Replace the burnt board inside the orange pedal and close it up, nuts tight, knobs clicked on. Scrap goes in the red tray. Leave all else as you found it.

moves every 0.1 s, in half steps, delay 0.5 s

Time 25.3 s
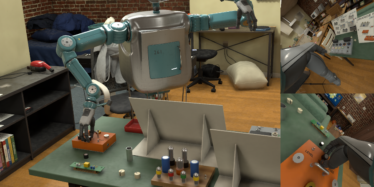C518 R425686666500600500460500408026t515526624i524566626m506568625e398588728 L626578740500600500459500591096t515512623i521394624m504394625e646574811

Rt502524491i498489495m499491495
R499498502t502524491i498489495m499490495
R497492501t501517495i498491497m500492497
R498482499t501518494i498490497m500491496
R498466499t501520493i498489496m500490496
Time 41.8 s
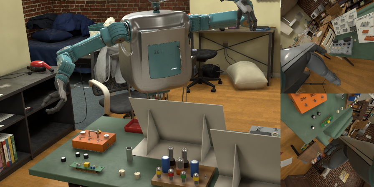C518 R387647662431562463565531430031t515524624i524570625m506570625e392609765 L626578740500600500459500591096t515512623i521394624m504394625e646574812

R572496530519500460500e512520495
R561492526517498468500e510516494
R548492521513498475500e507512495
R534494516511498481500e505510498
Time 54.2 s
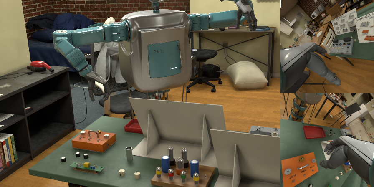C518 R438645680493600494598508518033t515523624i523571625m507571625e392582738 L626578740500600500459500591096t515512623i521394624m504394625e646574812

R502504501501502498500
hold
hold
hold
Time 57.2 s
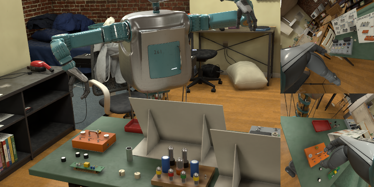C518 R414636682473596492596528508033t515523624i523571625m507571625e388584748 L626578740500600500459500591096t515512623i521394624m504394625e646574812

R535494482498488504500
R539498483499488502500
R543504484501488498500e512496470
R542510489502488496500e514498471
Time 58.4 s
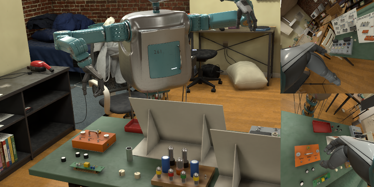C518 R434634672472595484590531530033t515523624i523571625m507571625e395579731 L626578740500600500459500591096t515512623i521394624m504394625e646574812

R518524512507502488500e502504501
R513524514506502489500e498504504
R508524514504504489500e496502507
R503522515504506489500e497598526
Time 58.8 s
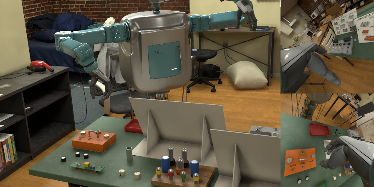C518 R441638673479597487591524534033t515523624i523571625m507571625e397580729 L626578740500600500459500591096t515512623i521394624m504394625e646575811

R497522514505508491500e496604528 Le501498503
R489512519506512489500e492604544
R476522528508520486500e486600554
R452546538511528483500e478614574
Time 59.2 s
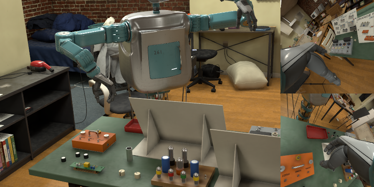C518 R446644676488599491593514534033t515523624i523571625m507571625e396581729 L626578740500600500459500591096t515512623i521394624m504394625e646574811

R432548538511536483500e469602590
R413542539510540485500e463584601
R400536541510540490500e462562600
R399528539507538495500e463538594
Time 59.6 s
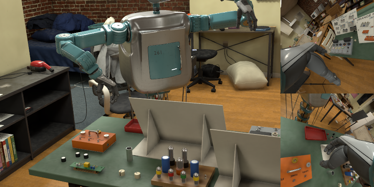C518 R450644675491599491592512537033t515523624i523571625m507571625e398583727 L626578740500600500459500591096t515512623i521394624m504394625e646574811

R409520533505532498500e469524581
R430512524504524500500e477506558
R466506513502512501500e489498528
R485502506502506501500e495498513
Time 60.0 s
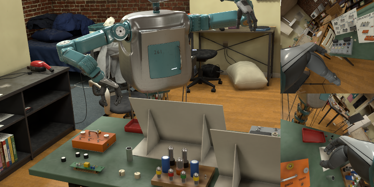C518 R452650679498600496594503533033t515523624i523571625m507571625e397596732 L626578740500600500459500591096t515512623i521394624m504394625e646574812

R487502507502506501500e495498513
R487502507e496498511
R489502503500502500500e497500510
R493500501500502500500e497496505
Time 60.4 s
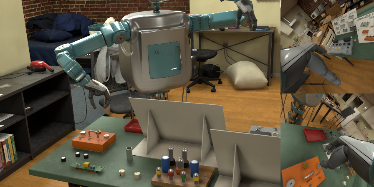C518 R437653685500600499599500516033t515523624i523571625m507571625e392600744 L625578740500600500459500591096t515512623i521394624m504394625e646574812

R497500501500502500500
hold
hold
R498512499500518500500
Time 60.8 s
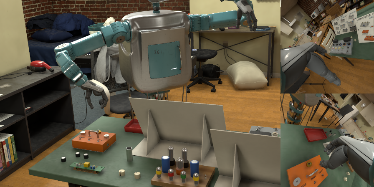C518 R435654686500600500599500512033t515523624i523571625m507571625e391599747 L626578740500600500459500591096t515512623i521394624m504394625e646574812

R496526498500540500500
R494538499500560500500
R494546499500574500500
R494552499500582500500e502530567
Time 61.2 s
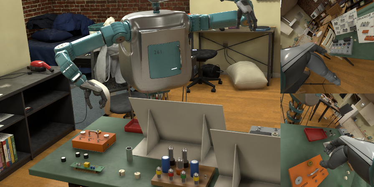C518 R434654686500600500599500511033t515523624i523571625m507571625e391599747 L626578740500600500459500591096t515512623i521394624m504394625e646574812

R495552497500584500500
R495552497500582500500
R495548497498576499500
R496540498498558499500
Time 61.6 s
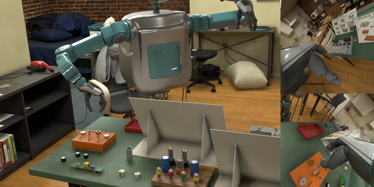C518 R433659686500600500599500485033t515523624i523571625m507571625e391604754 L626578740500600500459500591096t515512623i521394624m504394625e646574812

R498530499497538501500
R500516500499520502500
R500506500
hold
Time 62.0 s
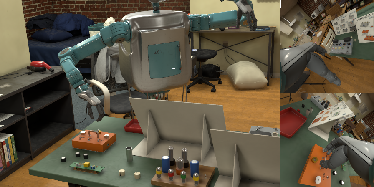C518 R432671685500600501567501426033t515523624i523571625m507571625e393612769 L626578740500600500459500591096t515512623i521394624m504394625e646574812

hold
hold
hold
hold
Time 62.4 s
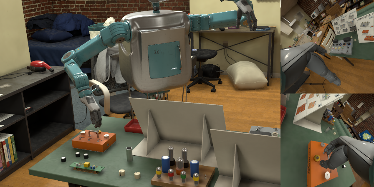C518 R431676685500600500547500412033t515523624i523571625m507571625e395616772 L626578740500600500459500591096t515512623i521394624m504394625e646574812

R506516506
R511534508
R511536506
R507532504
R504530502
R502526501
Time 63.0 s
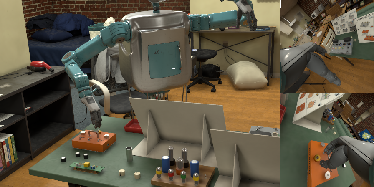C518 R431676685500600500547500412033t515523624i523571625m507571625e395616772 L626578740500600500459500591096t515512623i521394624m504394625e646574812

R500514500
R499506502
hold
Ri501500500
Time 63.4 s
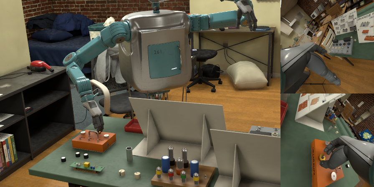C518 R433684687500600500547501412033t515523624i523571625m507571625e397620772 L626578740500600500459500591096t515512623i521394624m504394625e646574812

Rt500502500i501497500m500497500
R499506502500498500500t500508500i500495500m500495500
Rt500510500
R497506501500498500500t500505500i500495500m500495500
R498506499500496500500t500506500i500495500m500495500
R500506500500494500500t500504499i500499500m500499500
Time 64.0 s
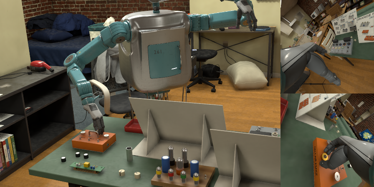C518 R434686686500600500547500412033t515523624i524570625m507570625e397620772 L626578740500600500459500591096t515512623i521394624m504394625e646574812

R499506502500494500500t500510498i499497499m499497499
R499506502500494500500t501516495i499495498m499495497
R500506500500488500500t501516495i499493498m499493497
R500506500500460500500t501516496i499492498m500493497e481468467
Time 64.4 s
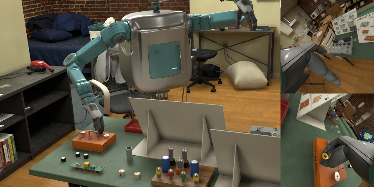C518 R434686686500600500549500413023t515526625i524564626m507564625e397619771 L626578740500600500459500591096t515512623i521394624m504394625e646574812

R497506501500430500500
R497506501501412498500t500515496e494480435
R499506502501404498500
R500506500500400500500
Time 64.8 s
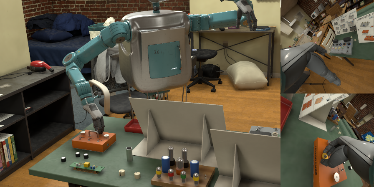C518 R434686687500600500552501415020t515529624i523564625m506563625e396618771 L626578740500600500459500591096t515512623i521394624m504394625e646574812

R500506500500398500500
R499506502500398500500
R497506501500398500500
R497506501500398500500t498515495
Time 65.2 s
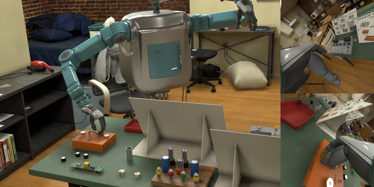C518 R433686686500600500592500460019t517530624i523564625m506563624e394613757 L626578740500600500459500591096t515512623i521394624m504394625e646574812

R498506499502398501500
R498506499502398501500
R498506499500398500500
R500506500499398502500t498514496i499493498m500494498e535500457
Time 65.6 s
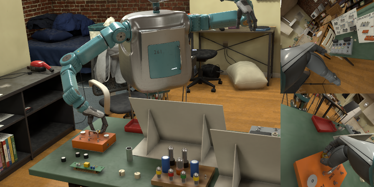C518 R433686686500600500597500523019t517530624i523564625m506563624e398614744 L626578740500600500459500591096t515512623i521394624m504394625e646574812

R500506500499400502500e522482460
R498506499500428500500
R498506499500468500500i499491498
R498506499500492500500
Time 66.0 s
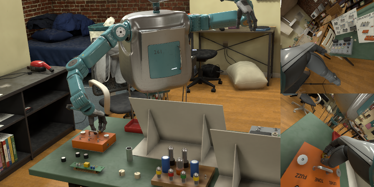C518 R433686686501600500548500588018t516530624i523564625m506563625e410618727 L626578740500600500459500591096t515512623i521394624m504394625e646574812

hold
Rt500513497i499493498m500494498
Rt500506499i500497499m500497499
R498504499500502500500t501500500i500501500m500501500
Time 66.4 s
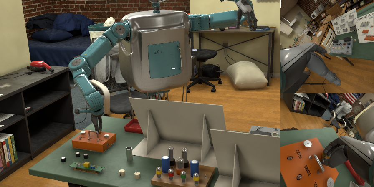C518 R433686686500600500499500600019t515530624i523564625m506563625e413615722 L626578740500600500459500591096t515512623i521394624m504394625e646574812

R500500500500506500500t500499500i500501500
R499492502500510500500t500498500i500502500m500501500
R498486504500520500500t500498500i500502500m500502500
R500484504500532500500t500496500i500504500m500504500
R501488503500556500500
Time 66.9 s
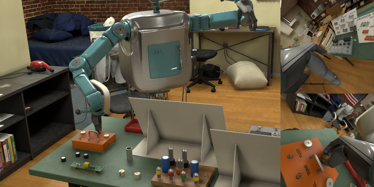C518 R433686686500600500499500600019t514530624i524564625m506564625e413615721 L626578740500600500459500591096t515512623i521394624m504394625e646574812

R499496502500582500500
R497500501500596500500e459474534
R499500502500600500500t501499500
R500498500499600497500
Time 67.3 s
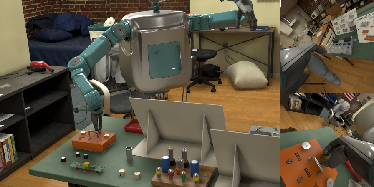C518 R433684686500600500511500599024t514527624i524567626m506566625e412614722 L626578740500600500459500591096t515512623i521394624m504394625e646574812

R500498500499600497500
R500498500499596497500e454408525
R504498500499590497500
R504500500500580500500e496386475
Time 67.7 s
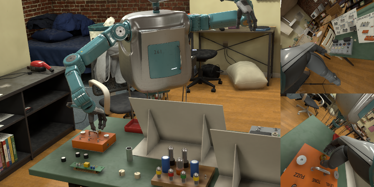C518 R433683687499600500572500569030t515524624i524570626m506569625e403609729 L626578740500600500459500591096t515512623i521394624m504394625e646574812

R500502500500556500500e506422476
R496502500499538502500
R496502503500530500500
R499502502500528500500
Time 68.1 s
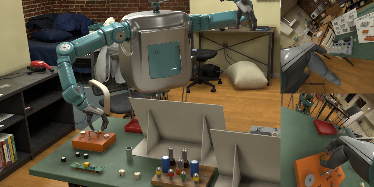C518 R433683687501600500600499505031t515524624i524570626m506569625e394591735 L626578740500600500459500591096t515512623i521394624m504394625e646574812

R501500498498526499500
R502500501500526500500 Le502506492
R502500501500530500500
R499500502500536500500
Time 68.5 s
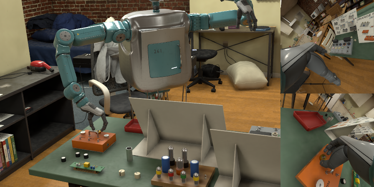C518 R433683687500600501596500471031t515524624i524570626m506569625e395579731 L626578740500600500459500591096t515512623i521394624m504394625e646573812

R500500500500542500500
R499500502500546500500
R499500502500546500500
R500506500500544500500
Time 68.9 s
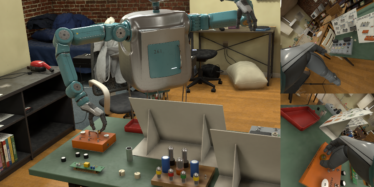C518 R433683687500600500587500452031t515524624i524570626m506569625e393578735 L626578740500600500459500591096t515512623i521394624m504394625e646574811

R502516501500540500500
R503518499500530500500
R501514498500518500500
R500510500497510501500
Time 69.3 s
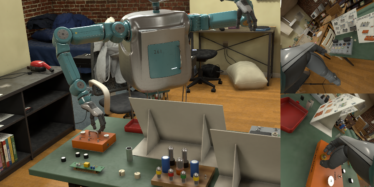C518 R433683687500600501567500426031t515524624i524570626m506569625e392578738 L626578740500600500459500591096t515512623i521394624m504394625e646574811

hold
R502506501500500500500
hold
Rt500501500i500499500m500499500
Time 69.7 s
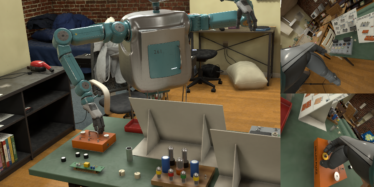C518 R434686687500600501548500412031t515524624i524569625m506569625e392580738 L626578740500600500459500591096t515512623i521394624m504394625e646574811

Rt500505500i500495500m500495500
R500506500500496500500
Ri500494500m500495500
R500506500500496500500t501506500i500495500m500501500
